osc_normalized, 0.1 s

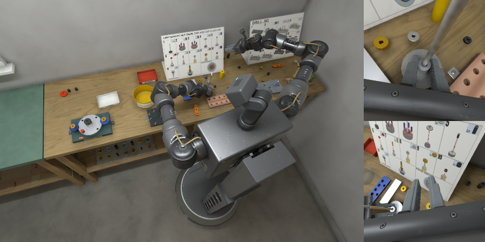R 642 -357 270, 66 38 -64, 50 -87 0, 15. L 553 -199 51, 39 -66 -64, -86 -51 0, 22. Base. Camera -172 424 1244, 41 -24 -88, -44 -90 4

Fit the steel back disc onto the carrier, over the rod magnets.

[0.000, 0.000, 0.000, 0.000, 0.000, 0.000, 0.72, 0.000, 0.000, 0.000, 0.000, 0.000, 0.000, 0.35, 0.000, 0.000, 0.000]
